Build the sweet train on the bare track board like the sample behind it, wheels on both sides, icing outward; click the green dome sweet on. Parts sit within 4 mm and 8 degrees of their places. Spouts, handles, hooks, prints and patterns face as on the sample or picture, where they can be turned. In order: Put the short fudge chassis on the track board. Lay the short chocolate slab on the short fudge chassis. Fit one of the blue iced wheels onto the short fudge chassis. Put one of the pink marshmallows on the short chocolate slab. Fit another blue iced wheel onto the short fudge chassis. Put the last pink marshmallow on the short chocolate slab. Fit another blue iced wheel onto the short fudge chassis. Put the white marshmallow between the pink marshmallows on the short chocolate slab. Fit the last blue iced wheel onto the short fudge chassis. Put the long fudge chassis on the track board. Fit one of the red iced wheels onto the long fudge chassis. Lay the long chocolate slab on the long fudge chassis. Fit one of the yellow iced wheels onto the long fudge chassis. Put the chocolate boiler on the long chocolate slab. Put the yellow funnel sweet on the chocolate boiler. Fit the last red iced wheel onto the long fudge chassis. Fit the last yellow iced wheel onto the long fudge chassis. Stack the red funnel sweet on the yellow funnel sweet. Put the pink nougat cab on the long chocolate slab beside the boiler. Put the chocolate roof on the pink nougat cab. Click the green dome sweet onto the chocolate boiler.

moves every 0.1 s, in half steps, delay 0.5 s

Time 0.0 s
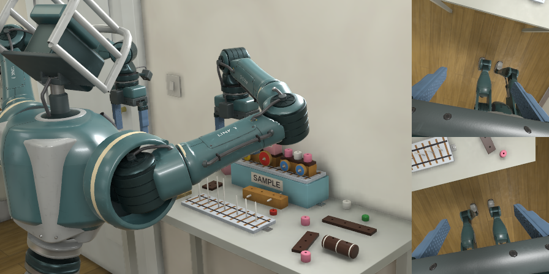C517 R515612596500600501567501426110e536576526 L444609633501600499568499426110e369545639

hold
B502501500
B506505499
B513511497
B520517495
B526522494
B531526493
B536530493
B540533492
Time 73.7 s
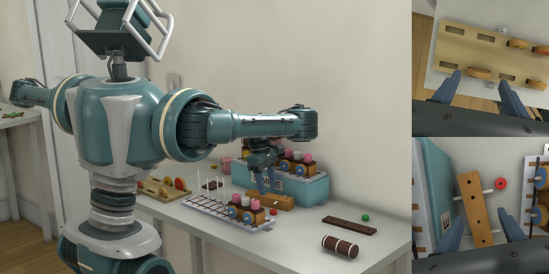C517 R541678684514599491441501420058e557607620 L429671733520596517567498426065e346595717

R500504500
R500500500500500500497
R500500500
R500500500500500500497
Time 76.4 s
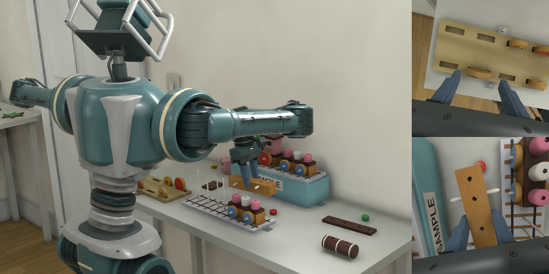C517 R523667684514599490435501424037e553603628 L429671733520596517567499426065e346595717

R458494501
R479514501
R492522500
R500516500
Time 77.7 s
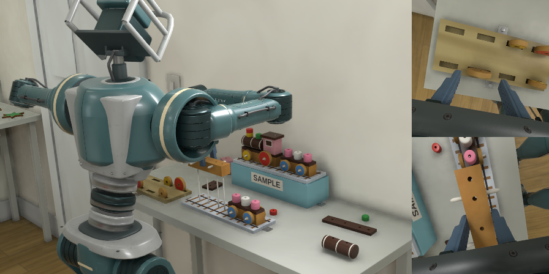C517 R494653685512599488426501433037e543598641 L429671733520596517567499426065e346595718

R500558500 L500530500
R500562500 L499520499501500499497
R499564501 L500510500501500499497
R500564500 L500504500500500500497
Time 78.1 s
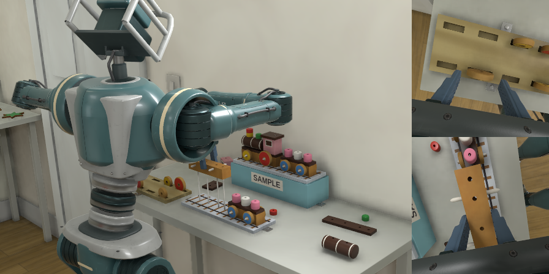C517 R495657685512599488426500433037e543601641 L429678732519597517568499426065e349598720

R499558499 L500500500500500500497
R499552499 L500498500500500500497
R499536501 L500498500500500500497
R499520501 L500500500500500500497
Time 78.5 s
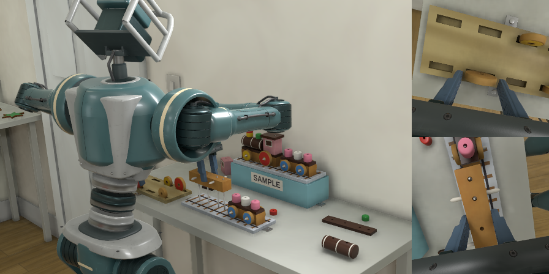C517 R495669685512598487426500433037e542608641 L429684732519597517568499426059e350600721

R500508500 L500500500
hold
L500500500500500500497
hold
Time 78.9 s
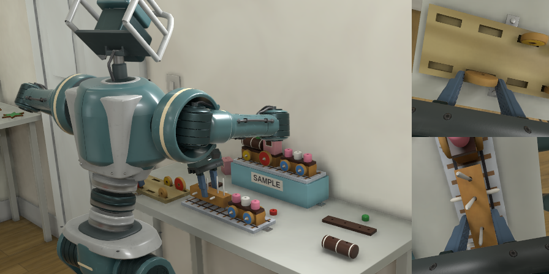C517 R495681685512598488426501433037e541613641 L429684732519597517568499426053e350600721

R500500500500500500511
hold
hold
hold
L500498500
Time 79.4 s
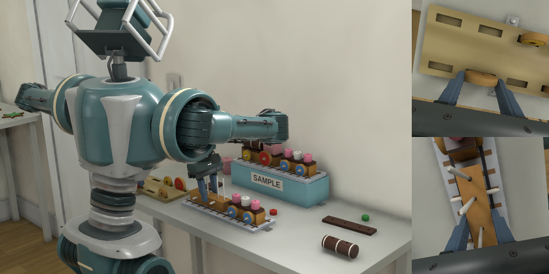C517 R495683685512599488426501433037e541614640 L429684732519597517568499427052e350600721

L500490500
R500496500 L501480499
R500486500 L512478492
R500472500 L527482483
R503450500 L553484466
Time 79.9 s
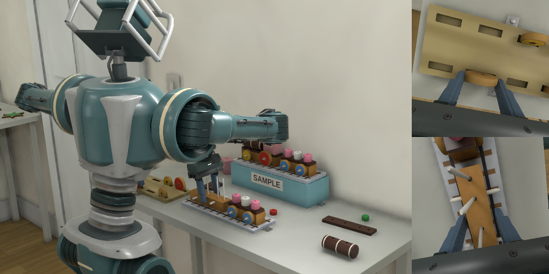C517 R495683685512599488426501433048e541614641 L429684732519597517568499427052e350600721

R504426499500500500497 L575482454
R519406494500500500496 L590480441
R534400484 L599478433
R565422470501500501500 L602478424e626564547
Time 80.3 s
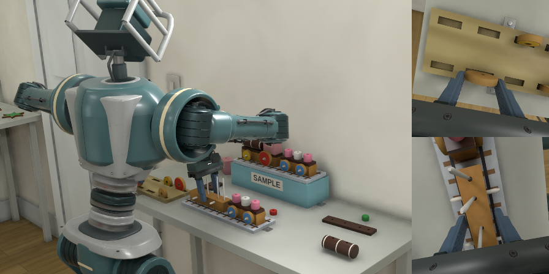C517 R495681685512599488426501433048e541612641 L430681731519597517568499427052e350600721

R591456459 L599480418e639556537
R609490450503498503500 L592480414
R614508446504496504500 L587480408
R615518444504496504503 L581478402
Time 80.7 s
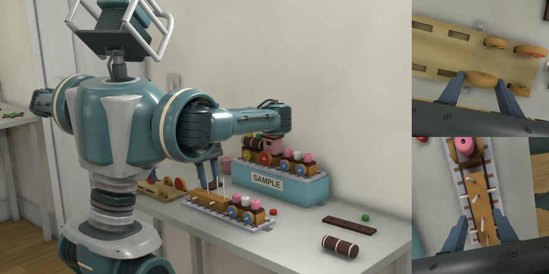C517 R497665684512599488426501433044e546603638 L446677721519597517568499427052e367612731

R614520446504496504500 L576478396500500497500e649536478
R614520446504496504500 L569480392e648518468
R614520446504496504500 L563486392e648484465
R614518446504498504500 L556504401e629476459
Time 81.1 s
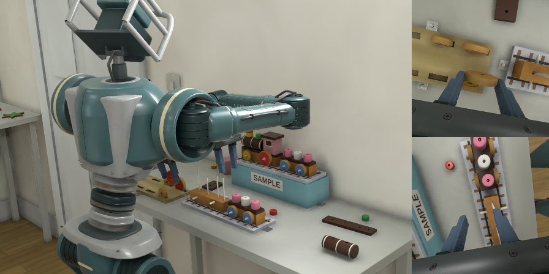C517 R516657675510599490427501432044e558599619 L466672704519597517568500427052e397623736

R615518447504498504500 L547524418e593494456
R615518447504496504500 L529548446
R614518449504496504500 L514560474
R612518447504496504500 L503554492
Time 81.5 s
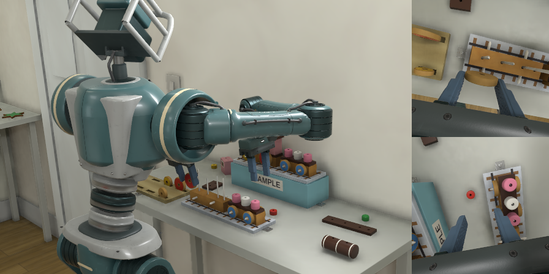C517 R540661664507600494429501430047e565600595 L481668682520596517568499427052e428626730

R612520447504496504500 L499538499
R608528448503496503500 L499518501
R599536454501498501500
R570546467 L500500500
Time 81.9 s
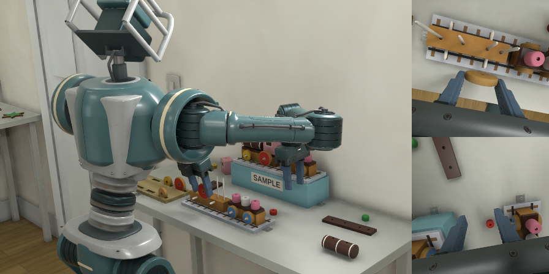C517 R564665653503600497430500429047e564600578 L490675668520596518568500427052e440628722

R540554482 L500500500
R516548493
R504534499
R500518500
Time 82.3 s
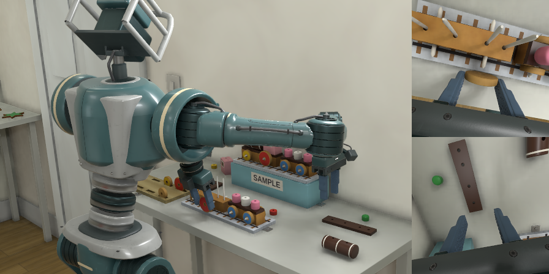C517 R587670642500600500432500427047e563602572 L490681667520596518568499427052e439630722

hold
hold
R499500501501500501500
hold
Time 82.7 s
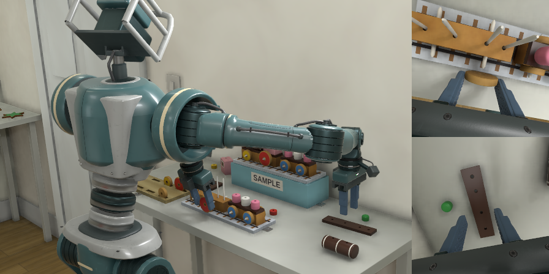C517 R595679638500600500432500427047e563605573 L490681667520596517568499427052e439631722

hold
R500508500 L503502503
R500518500 L507504504
R500532500e501504510 L511504509
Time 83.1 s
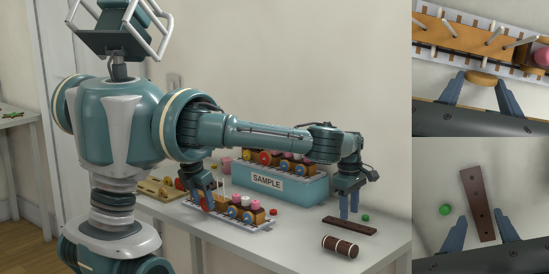C517 R594681638500600500432500427047e563605573 L490681667520596517568499427052e439631722

R500540500500500500497 L517502512
R501534501 L518500516
R500522500500500500497 L518500516
R500510500 L515500513
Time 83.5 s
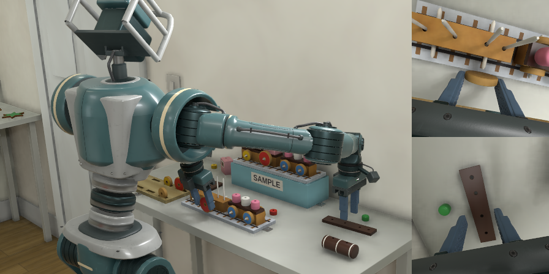C517 R595682638500600501432501427047e563606573 L490682668520596517568499427052e439630722

R500504500500500500497 L511500509
R500500500 L504500504
R499498501500500500497
hold
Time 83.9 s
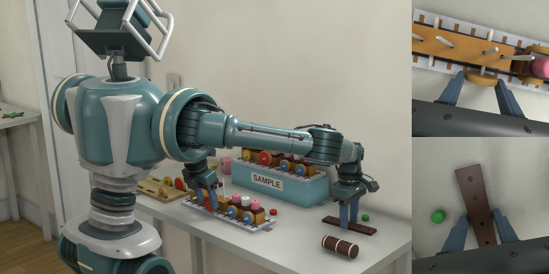C517 R595689639500600501432500427041e563608575 L494682671520596517568499427052e439629723

R500500500500500500497
hold
hold
R500490500 L500500500500500500511
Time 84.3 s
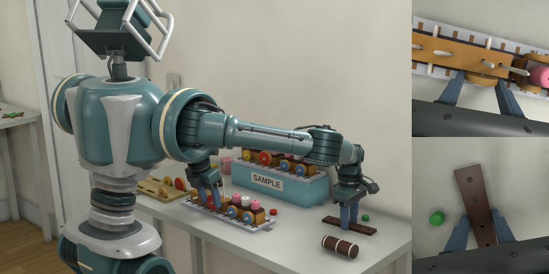C517 R595690639500600501432500427035e563608575 L495682672520596517568499427052e439629723

R499478501
R486472508 L500498500
R467474514 L500496500
R441470528 L497486497
R418466538 L494476497
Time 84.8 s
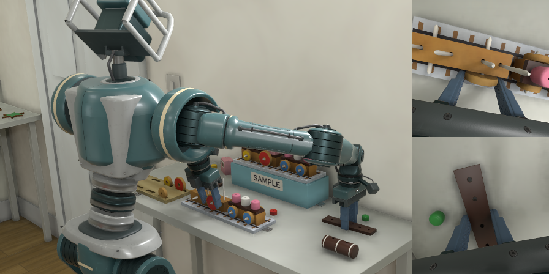C517 R595689639500600501432500427035e563608575 L495682672520596517568499427057e439629723

R398460549501502499500 L490466495
R388460553500504500500 L484462501500500500497
R385458553500504500500 L468470519e478480523
R386458554500504500500e507488548 L449480539500500500497
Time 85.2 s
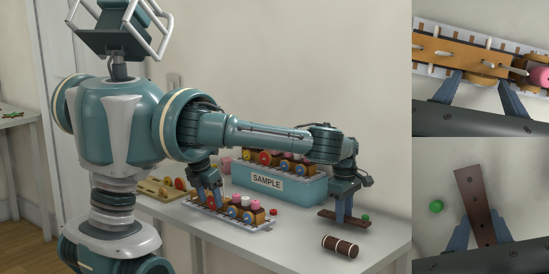C517 R588683642500600501432500427035e563606574 L495681672520596517568499427063e439629723

R385458556500504500500 L430488560
R385458556 L420492572500500500497
R384458554501504501500 L418496579
R385460553501504501500 L424498585500500503497
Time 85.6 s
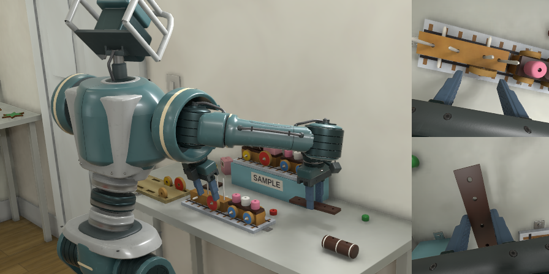C517 R566675652500600501430501428035e564605578 L491674673520596517568499426060e438626725

R386460554501504501500 L432498591e368456525
R386458554501504501500 L441498598e369450513
R386458554501504501500 L451498603e375452501
R386460554499504501500 L460498606
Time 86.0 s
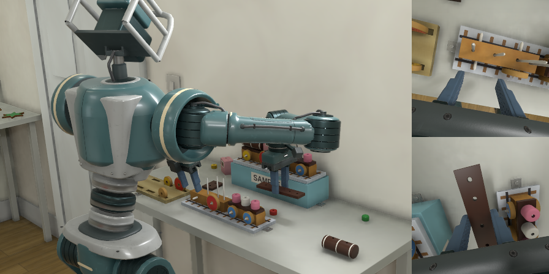C517 R541666663500600501429501430035e565603592 L476672687521596517568499426054e416622735

R392466552 L465498606
R401472546501502501500 L472500605
R425490534 L479504588
R451508524 L484508565
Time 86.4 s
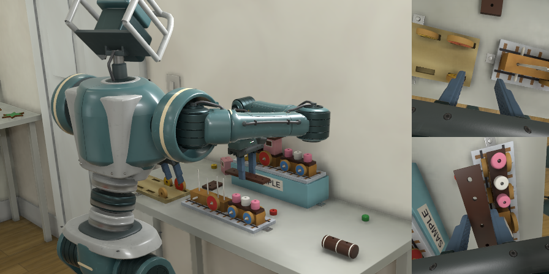C517 R517658674500600502427501432035e561601612 L463672707520597517568499426051e389612738

R477522511 L492514535
R493526504 L497518514
R500518500 L500514503
hold
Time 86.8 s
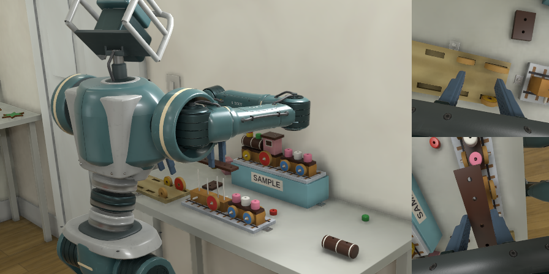C517 R497653684500600501426501433035e552600631 L457672728520597517568499426051e374607735

hold
hold
R501504499 L499512499
R501508499501500501500 L499526499
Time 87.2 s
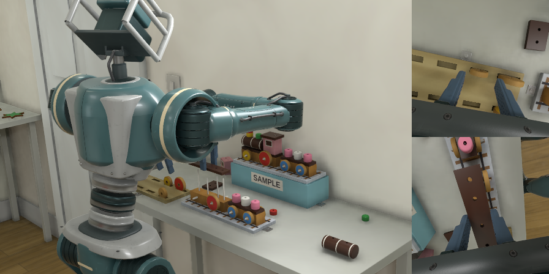C517 R494657685499600501426501433035e549602633 L456675733520597517568499426051e372607734

R500516500 L499540501
R500522500 L500546500500500500497
R499536501 L500542500
R500546500 L500528500500500500497
R500554500
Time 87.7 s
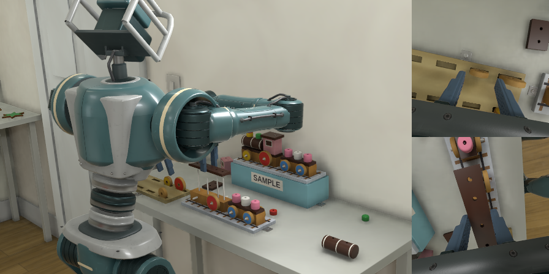C517 R494658685499600502426501433035e550603633 L455677732520597517568499426051e372608734

R500556500 L500504500500500500497
R500554500
R500548500 L500500500500500500497
R500534500
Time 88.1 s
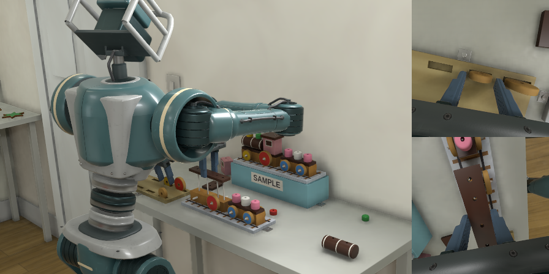C517 R494665685499600502426501433035e549607632 L455685733519597517568499427045e373611734

R500520500 L500500500500500500497
L500500500
hold
hold
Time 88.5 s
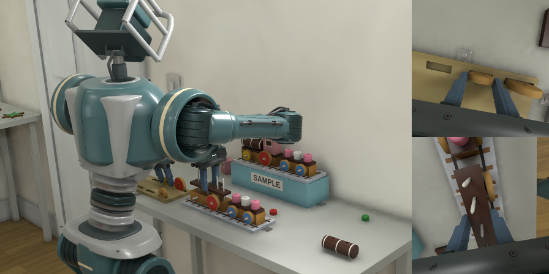C517 R495676685499600502426501433035e548612632 L455686733519597517568499427040e373611734

R499500499500500500511
hold
hold
hold
hold
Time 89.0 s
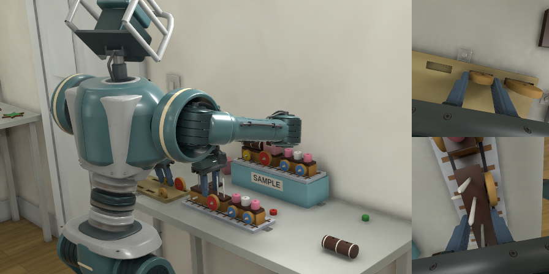C517 R495678685499600502426501433035e548614632 L455686733519597517568499427039e373611734

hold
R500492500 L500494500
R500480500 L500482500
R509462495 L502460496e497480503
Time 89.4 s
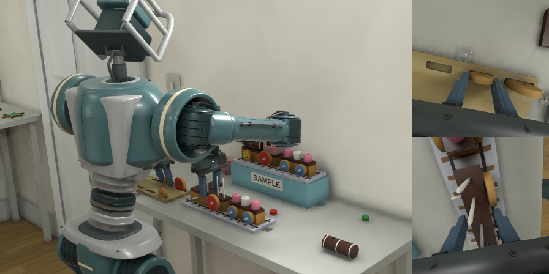C517 R494678685499600502426501433046e548614632 L455686732519597517568499427039e373611734

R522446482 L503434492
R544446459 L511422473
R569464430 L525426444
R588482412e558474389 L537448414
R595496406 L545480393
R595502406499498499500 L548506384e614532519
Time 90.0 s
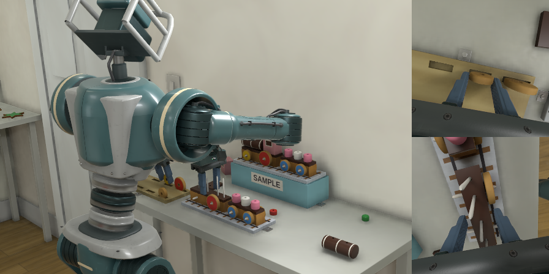C517 R496673685499600502426501433046e550610630 L456680732519597517568499427039e373608734

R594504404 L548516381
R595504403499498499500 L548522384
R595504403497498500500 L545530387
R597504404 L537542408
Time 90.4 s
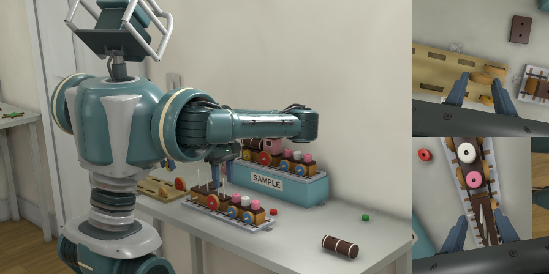C517 R510666670499600503425501433046e561604609 L461667719519597517568499426039e383609738

R595504406 L525552439
R594504404497498497500 L512552466e527530483
R594502404 L505542487
R597502404 L501526499
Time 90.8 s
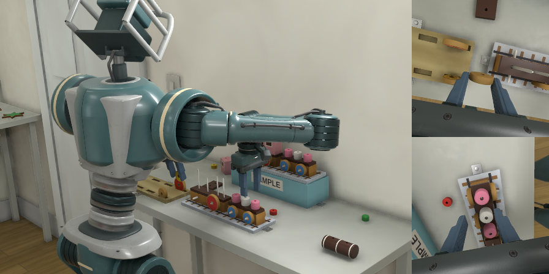C517 R530667650499600502427501432046e564602579 L471671694519597517568500426039e410619737

R597504404 L499512501
R594504407499498499500
R589508411
R576516423
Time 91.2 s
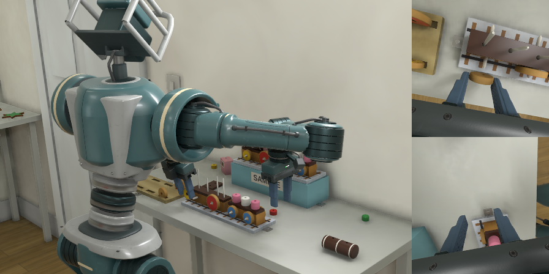C517 R550668630500600501427501431046e557598553 L476681683519597517568500427039e419626733

R554526444
R532532467
R513532488
R503524497
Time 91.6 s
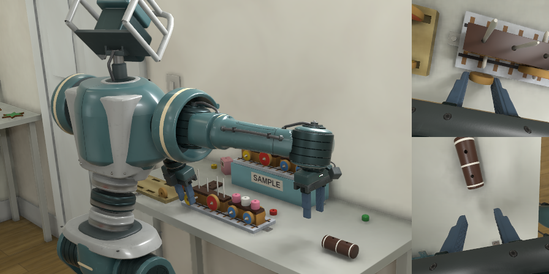C517 R569668610500600501428501431046e548596538 L476683683519597517568500426039e418627733

hold
hold
hold
R500512503499500501500 L504504502
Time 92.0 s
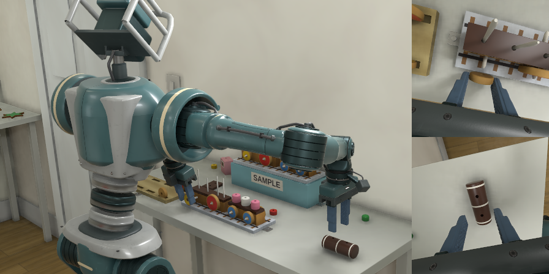C517 R580674600500600501428501431046e546595536 L476683683519597517568500426039e418627733

R500526503 L507506504501500499500
R500542500499500501500 L512506510
R499550499500500500497 L515502513
R500542500500500500500 L518498516
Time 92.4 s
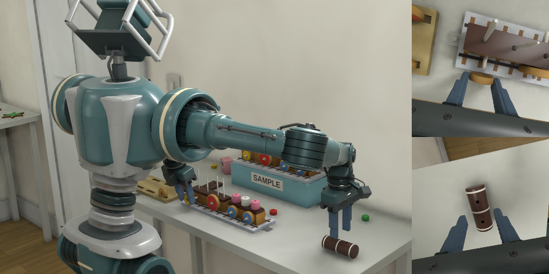C517 R580676600501600501428501431046e546595537 L476683683519597517568500426039e418627733

R500528500 L518498516
R500512500500500500497 L515500513
L510500510
R500500500500500500497
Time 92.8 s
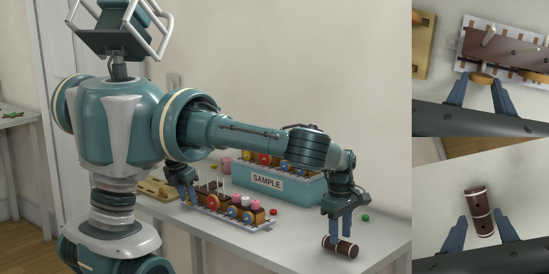C517 R580684600500600500428500431046e549597539 L478684685520596518568500426039e419627733

L501500501
R500500500500500500497
hold
hold
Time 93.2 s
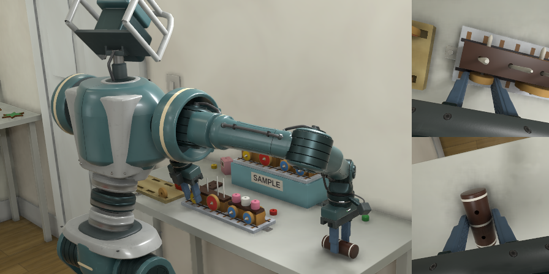C517 R580687600500600500428500431040e550598541 L481684688520596518568500426039e419626733

R500488500 L500500500500500500511
R498474504
R482458519
R462450538 L500496500
R440450562 L497488497
R421454579 L496474496
